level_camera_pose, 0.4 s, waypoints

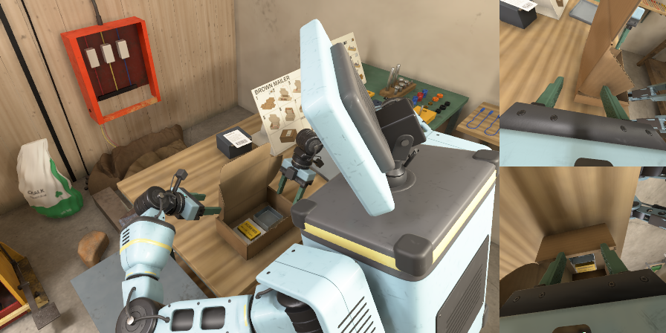R 121 824 832, -30 92 -26, 67 1 -75, 65. L -136 752 730, 62 57 53, 67 -3 -74, 70. Base. Camera 1760, -1 64 77, 100 1 0
R530706458470592474567501425065 L466688432562557553567497426070 B500500500

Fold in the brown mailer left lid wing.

R530709458471592475567501425065 L474688440563557553567496426070
